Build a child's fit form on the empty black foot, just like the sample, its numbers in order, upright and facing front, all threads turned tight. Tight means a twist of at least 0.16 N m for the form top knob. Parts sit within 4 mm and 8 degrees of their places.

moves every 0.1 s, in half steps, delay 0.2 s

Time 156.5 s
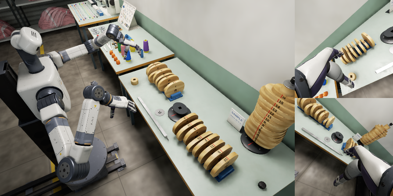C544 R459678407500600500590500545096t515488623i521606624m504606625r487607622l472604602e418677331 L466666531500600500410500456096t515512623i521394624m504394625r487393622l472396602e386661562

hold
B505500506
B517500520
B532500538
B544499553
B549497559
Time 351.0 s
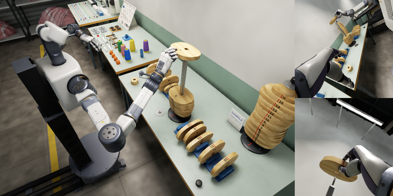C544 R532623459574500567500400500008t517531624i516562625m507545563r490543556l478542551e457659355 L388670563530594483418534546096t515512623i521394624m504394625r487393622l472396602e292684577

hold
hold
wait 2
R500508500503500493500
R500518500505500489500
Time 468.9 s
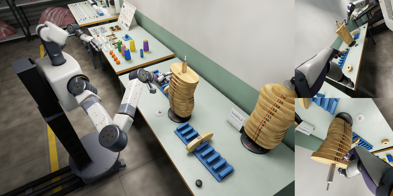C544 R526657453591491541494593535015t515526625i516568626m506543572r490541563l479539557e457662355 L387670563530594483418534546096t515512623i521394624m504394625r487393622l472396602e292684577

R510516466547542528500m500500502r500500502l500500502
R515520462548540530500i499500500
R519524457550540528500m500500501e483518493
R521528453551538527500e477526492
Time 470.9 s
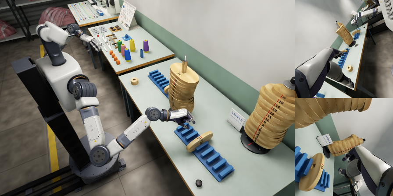C544 R551700396561573467579451537015t515526625i515568626m506543574r490541566l478539559e437701359 L388670563530594483418534546096t515512623i521394624m504394625r487393622l472396602e292684577

R533536474542552504500e550468501
R532532482542552507500e559454500
R528524487536546506500e561426493
R523518494529538506500e563382482
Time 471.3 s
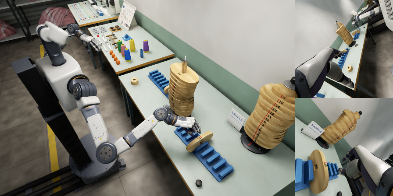C544 R557709391546585473586450488015t515526625i515568626m506543574r490541566l478539559e447695360 L387670563530594483418534546096t515512623i521394624m504394625r487393622l472396602e292684577

R520516500526536506500e565364488
R524516510533540508500e578366516
R530518515540546511500e581376538
R531518520543550511500e574398553
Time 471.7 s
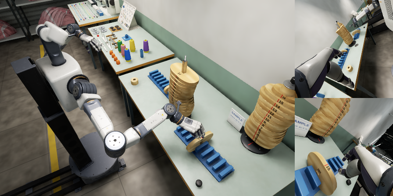C544 R562713391534592481579461453015t515526625i515568626m506543574r490541566l478539559e461669359 L387670563530594483418534546096t515512623i521394624m504394625r487393622l472396602e292684577

R527516525544548513500e563430554
R519516523541538510500e541464540
R511520519536528506500e522490524 Le499500498
R506520508527520503500e510500510
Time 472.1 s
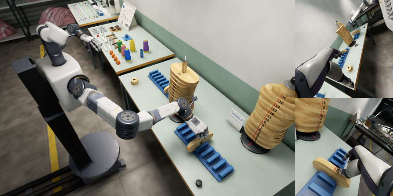C544 R567717396523597502560487421015t515526625i515568626m506543574r490541566l478539559e474653369 L388670563530594483418534546096t515512623i521394624m504394625r487393622l472396602e292684578

R503516500517512503500e504502502
R502508499508504501500
hold
hold
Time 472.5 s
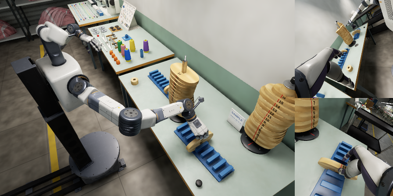C544 R568721398522597513551500414015t515526625i515568626m506543574r490541566l478539559e476653371 L388670563530594483418534546096t515512623i521394624m504394625r487393622l472396602e292684577

R500498500500500500500
R500500500
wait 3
R497508500
R496516501
R496526501
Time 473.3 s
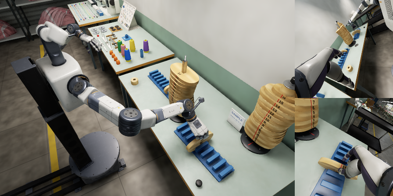C544 R568721398522597513552500414015t515526625i515568626m506543574r490541566l478539559e475653370 L387670563530594483418534546096t515512623i521394624m504394625r487393622l472396602e292684577

R498532501e504508502
R499530498e504508502
R500520500e504506502
R500508500499500498500
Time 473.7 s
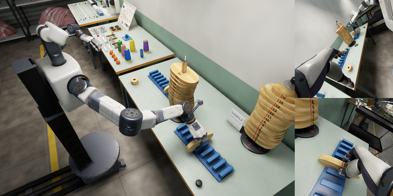C544 R567727398522597513552500414015t515526625i515568626m506543574r490541566l478539559e476655371 L388670563530594483418534546096t515512623i521394624m504394625r487393622l472396602e292684578

hold
R500500500
hold
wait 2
Rt500506500i501493500
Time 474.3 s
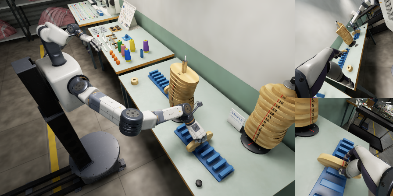C544 R567729398523597513552499414015t515526625i515568626m506543574r490541566l478539559e476655372 L388670563530594483418534546096t515512623i521394624m504394625r487393622l472396602e292684578

hold
Rt500506500i501493500
Rt500504499i500494499
Rt501511496i502487495m500500498r500500498l501500498
Rt502519493i503480492m500500497r500500497
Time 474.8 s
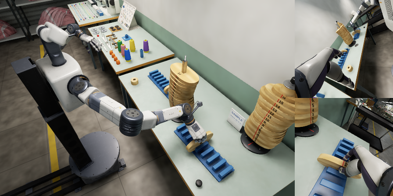C544 R567728398523597513552499414009t515530625i515563626m506543574r490541566l478539559e476655372 L387670563530594483418534546096t515512623i521394624m504394625r487393622l472396602e292684578

Rt502523492i503479491m500500497r500500497l501501497
Ri503480492m500500497r500500497
Rm500500497r500500497l501500498
Rm500500497r500500497l500500498
R500492500
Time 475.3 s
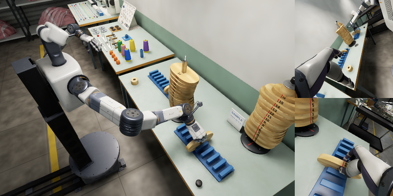C544 R567729398523597513552499414007t515530624i515561625m506544570r490541562l479540556e476655372 L388670563530594483418534546096t515512623i521394624m504394625r487393622l472396602e292684578

R500478500m500500497r500501497l500500498
R500462500
R500450500m500500497r500501497l500501498
R498438501499496498500
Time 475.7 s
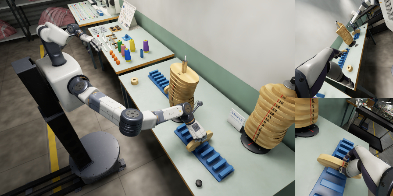C544 R568726398523597513552499414007t515530624i515561625m507544567r490541559l479540554e475655370 L388670563530594483418534546096t515512623i521394624m504394625r487393622l472396602e292684578

R500426503498492494500m500501498r500501498l500501499
R499414506495486489500
R501396512491478487500m500501498r499501499l500501499
R502384520487472485500
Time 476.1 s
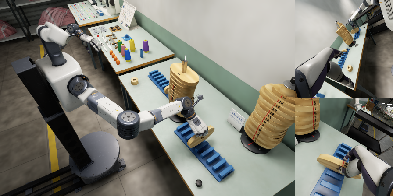C544 R568711398525596513555497417008t515530624i515561625m507544564r490542556l478541552e472656366 L388670563530594483418534546096t515512623i521394624m504394625r487393622l472396602e292684578

R504378529483466483500
R501382539479464481500
R500390544479464478500
R497394551480466475500
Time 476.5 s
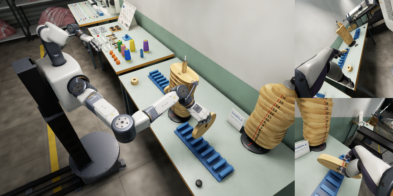C544 R568686403534594509571481432008t515530624i515561625m507545562r490543556l478542551e469656364 L388670563530594483418534546096t515512623i521394624m504394625r487393622l472396602e292684578

R492398557480468472500
R486404564481470470500
R483406566483470466500
R476410566487472465500
